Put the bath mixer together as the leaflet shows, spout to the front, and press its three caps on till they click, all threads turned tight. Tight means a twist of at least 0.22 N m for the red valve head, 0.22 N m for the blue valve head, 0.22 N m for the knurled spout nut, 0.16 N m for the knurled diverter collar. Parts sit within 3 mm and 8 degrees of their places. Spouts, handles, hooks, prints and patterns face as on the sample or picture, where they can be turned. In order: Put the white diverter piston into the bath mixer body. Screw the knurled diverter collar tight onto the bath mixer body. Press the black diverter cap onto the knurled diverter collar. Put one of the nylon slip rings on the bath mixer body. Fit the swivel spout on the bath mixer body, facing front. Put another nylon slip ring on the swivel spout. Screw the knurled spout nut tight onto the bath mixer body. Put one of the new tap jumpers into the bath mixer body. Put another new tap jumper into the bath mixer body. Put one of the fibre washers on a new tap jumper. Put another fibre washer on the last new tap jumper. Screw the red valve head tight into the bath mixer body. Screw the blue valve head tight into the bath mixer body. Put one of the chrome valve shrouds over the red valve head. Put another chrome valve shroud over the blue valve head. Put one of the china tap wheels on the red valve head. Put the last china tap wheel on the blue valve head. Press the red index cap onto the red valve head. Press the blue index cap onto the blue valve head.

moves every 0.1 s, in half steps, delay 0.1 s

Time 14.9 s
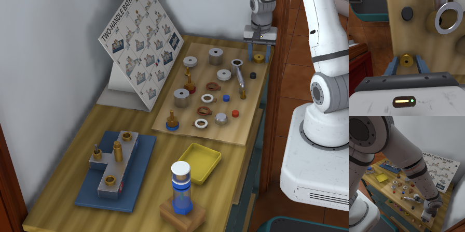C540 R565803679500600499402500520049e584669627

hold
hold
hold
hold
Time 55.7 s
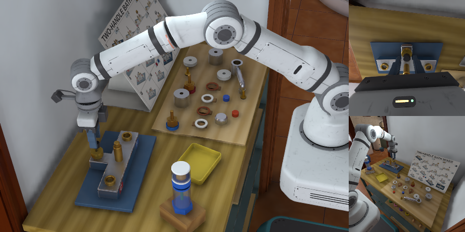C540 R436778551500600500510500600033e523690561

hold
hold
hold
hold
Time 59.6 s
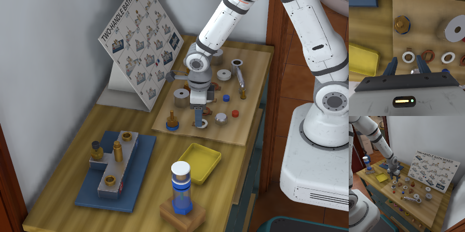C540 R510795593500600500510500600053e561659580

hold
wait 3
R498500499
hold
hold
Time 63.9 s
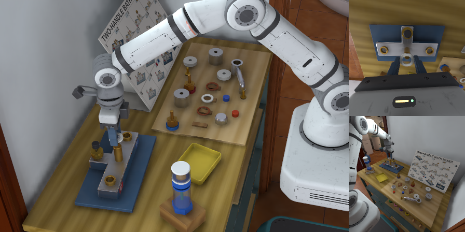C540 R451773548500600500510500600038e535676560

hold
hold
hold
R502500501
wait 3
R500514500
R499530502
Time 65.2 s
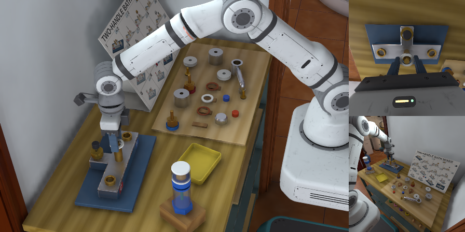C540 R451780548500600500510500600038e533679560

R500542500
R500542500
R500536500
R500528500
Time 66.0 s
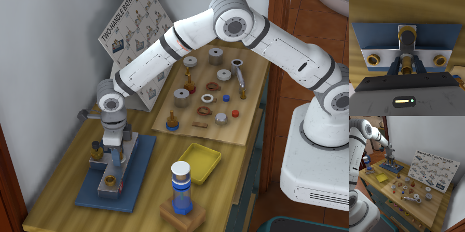C540 R451793548500600500510500600038e528683559

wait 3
R500502500500502500513
hold
R500502500500500500500
hold
hold
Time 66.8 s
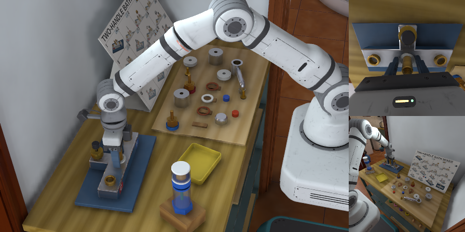C540 R451793548500600500510500599051e528683559

hold
R500486500
R500460500
R500424500500502500500
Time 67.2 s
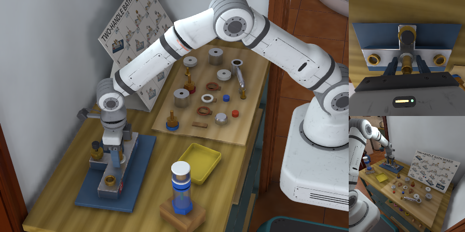C540 R451791548500600500510500599051e529683559

R504396502500504500500
R519402524500514500503
R546434557500528500500
R569472586500538500500
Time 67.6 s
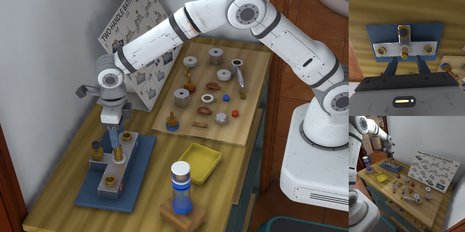C540 R454773551500600500517500599051e536676561

R579498596500542500500
R581512597500542500500
R579516596501542498500
R578514598501542498500
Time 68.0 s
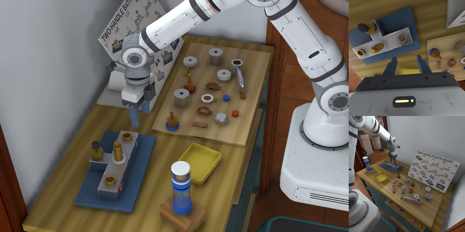C540 R469773571499600500545501589054e548666569

R580514599501542498500
R581514597500542500500
R581516597500542500500
R579516596500542500500
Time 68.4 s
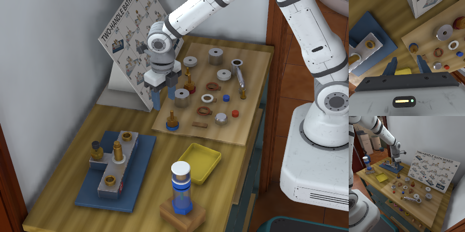C540 R486776591500600499570501572054e558660577

R578514598501542498500
R578514598501542498500
R578514598501542498500
R579516596501542498500
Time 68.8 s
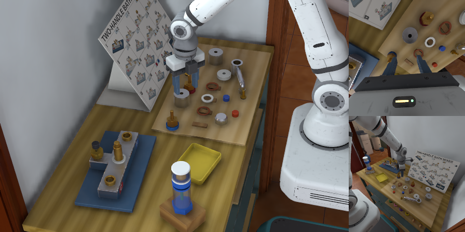C540 R502779611500600499588501548054e565658584

R578514598503542499500
R580514599503542499500
R580514599500542500500
R580516599500542500500
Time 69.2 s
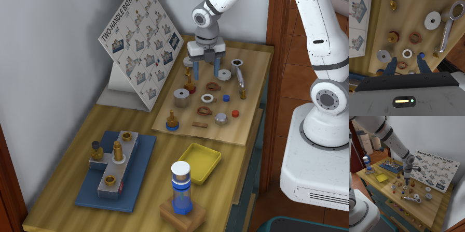C540 R519782631500600500598500519054e571657592

R578516598501542498500
R578514598503540499500
R577514597503540499500
R569512586501536498500
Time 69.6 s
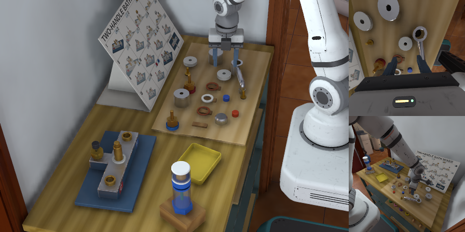C540 R535785651499600500599501490054e576658601

R554510568501528498500
R531506542501518498500
R514504519
hold
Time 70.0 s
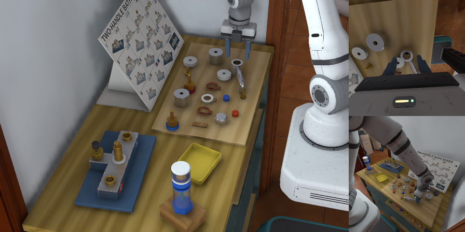C540 R545787663500600499596500472054e579660609

hold
hold
R496514498
R495530497
R495546497
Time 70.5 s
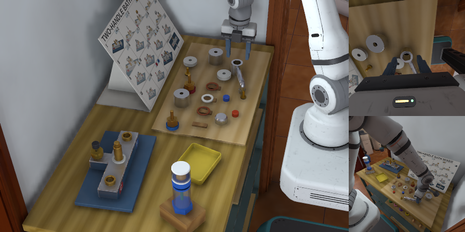C540 R545788663500600500596500472054e578661610

R496548498
R499544497
R501532498
R501518498
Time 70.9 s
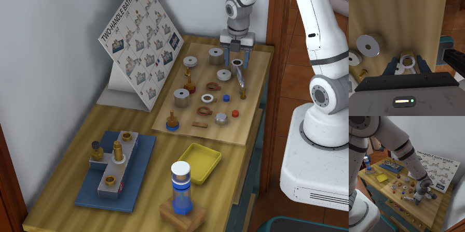C540 R544797662501600500596499472054e574665615

hold
R500500500
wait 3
R500500500500500500474
hold
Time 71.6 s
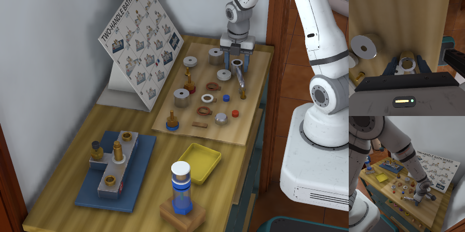C540 R544800662500600500596500472054e574666616

hold
hold
hold
hold
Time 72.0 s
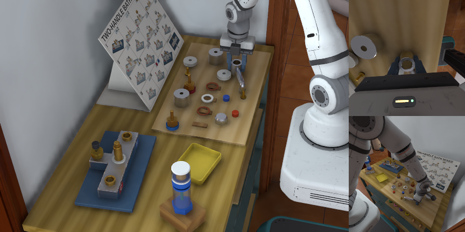C540 R544800662500600500596500472037e574666616

R500484500500498500500
R497456496500494500500
R486432481500486500500
R463418455500478500500
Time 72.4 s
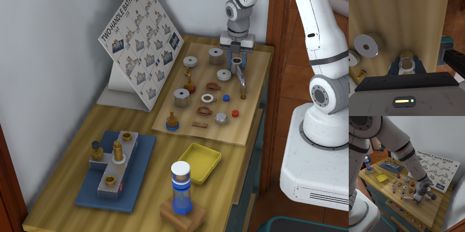C540 R544796662500600500596500474037e575664614

R443428430500472500500
R427448412500470500500
R422468402497470501500
R418478400497470501500
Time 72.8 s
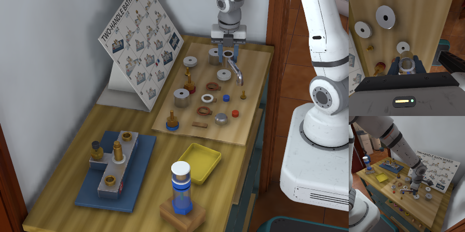C540 R534782649500600501600500491037e577657600

R418480400497470501500
R418480400497470501500
R418480400499470502500
R419480398500470500500
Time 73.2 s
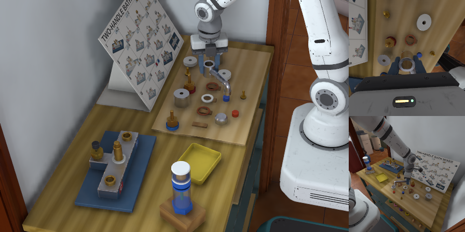C540 R517778629500600500599500513037e573656590

R419480398500470500500
R418480400497470501500
R416480399497470501500
R416480399498470499500
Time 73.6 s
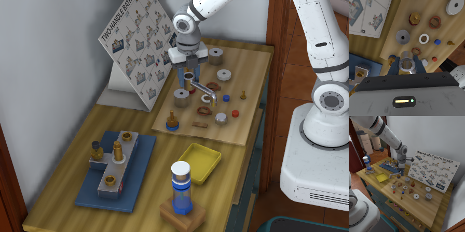C540 R500774608500600501594500534037e568656583

R416482399498470499500
R418480400497470501500
R418480400499470502500
R418480400499470502500
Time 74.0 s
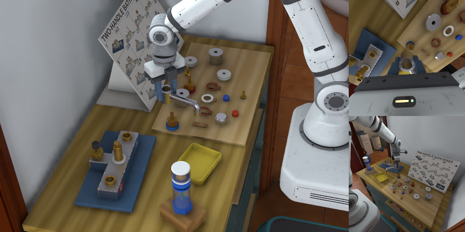C540 R484770588500600500585499553037e560659576

R416482399498470499500
R418482400498470499500
R418486400500470500500
R420494401499470502500
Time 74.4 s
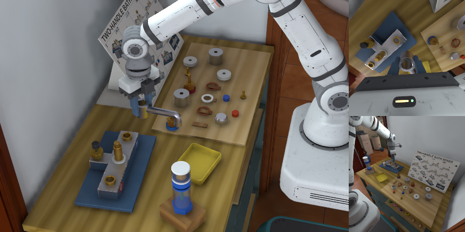C540 R467766567501600500571499570037e549665569

R433508415499474502500
R450522438498480499500
R472522464500486500500
R487512486
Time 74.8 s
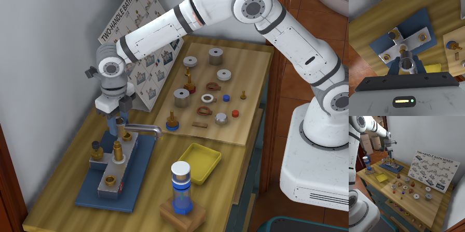C540 R453767550500600500557499582037e538673561

hold
hold
R502498501498500499500
hold
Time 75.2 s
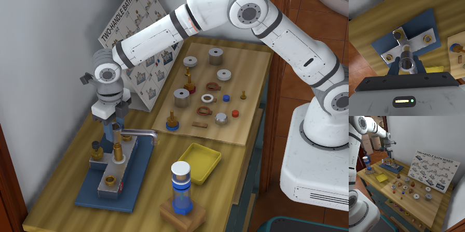C540 R451769548500600500555500584037e537675560

hold
R500514500500502500500
R501530498
R503540499
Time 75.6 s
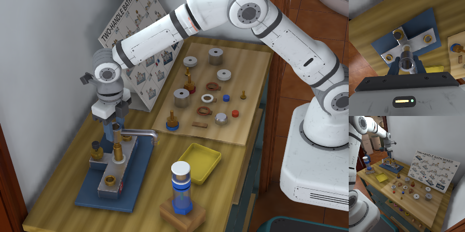C540 R451770548500600500555500583037e536675560

R503538499
R502538501
R500540500
R500542500
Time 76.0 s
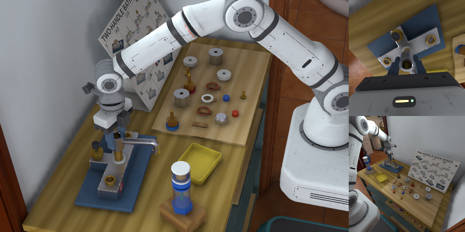C540 R451778548500600500556500583037e534677560

R501550498499502497500
R501548498
R501542498
R501538498
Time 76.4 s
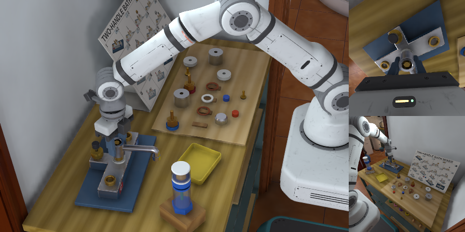C540 R451784548500600500556500583037e532680559

R501534498
hold
R503516499
hold
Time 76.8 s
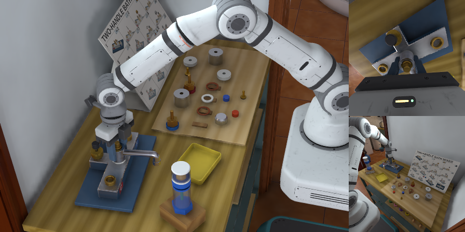C540 R451788548500600500556500583037e530682559

hold
R503508499
R503504499500500500514
hold
hold
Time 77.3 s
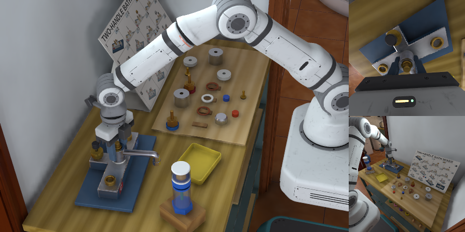C540 R451788548500600500556500583037e530681559

R500500500
R500498500
hold
R500496500
R500474500
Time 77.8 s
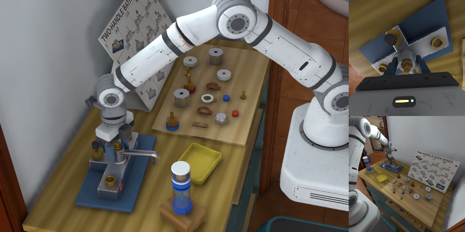C540 R451789548500600500556500583051e530681559

R502446501
R509418509
R520408522500500500503
R543432551
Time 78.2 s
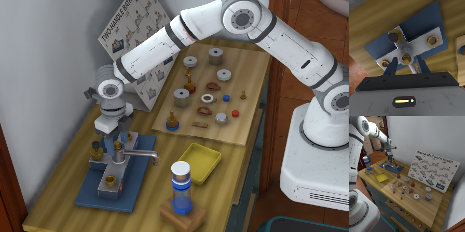C540 R452779549500600500556500583051e534677560

R568468576
R580496592501502498500
R580506592
R580510592
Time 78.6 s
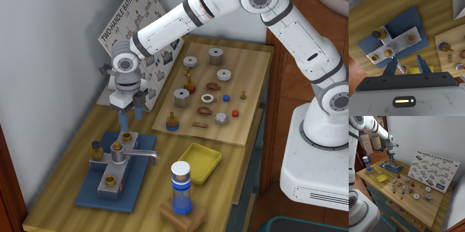C540 R464770562500600500557500582054e546667567

R580510592500502500500
R580510594
R579510594
R580510592501502498500
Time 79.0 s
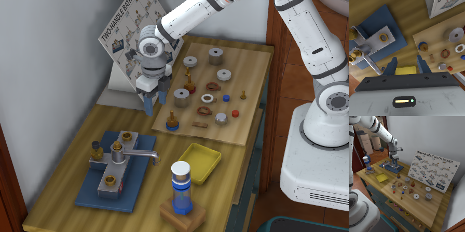C540 R480773581499600499558501582054e557661574

R580510592
R580514592
R578520591
R575534587501502498500
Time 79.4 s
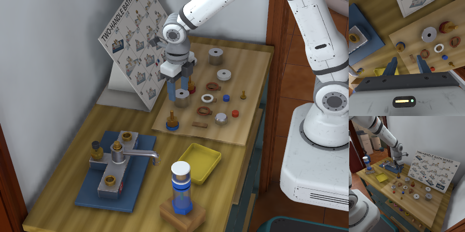C540 R497775600500600499558501581054e566657581

R571548582
R563564576
R555572567503502499500
R542566548
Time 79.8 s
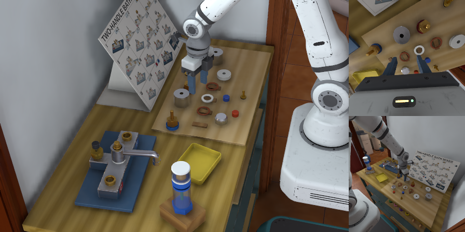C540 R511784617500600499559501581054e568658588

R528552532
R513528514
R504510505500500500500
hold
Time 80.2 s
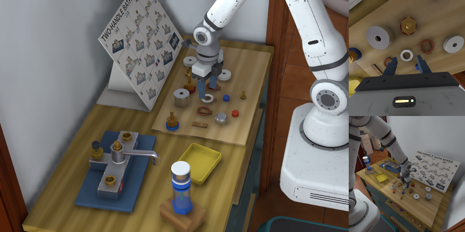C540 R518795625500600500560500580054e564661595

hold
R498514499
R498528499
R498532499
